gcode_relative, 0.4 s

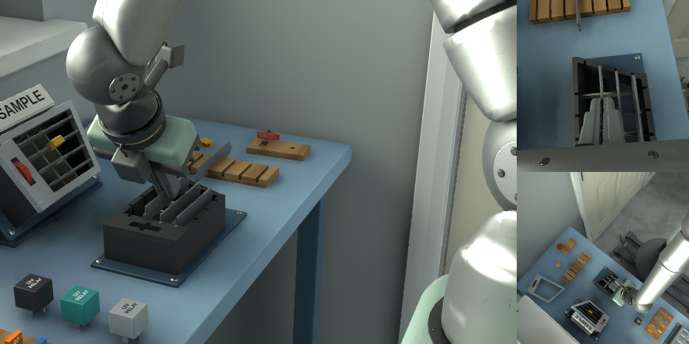R 471 -181 70, 3 -57 -82, -100 0 -4, 2. Base. Camera 40 609 487, 34 -85 -41, -93 -38 2

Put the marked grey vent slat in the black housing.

G91 G1 X1.3 Y-0.9 Z-1.0 A-1.0 B1.6 C0.2 S0.0
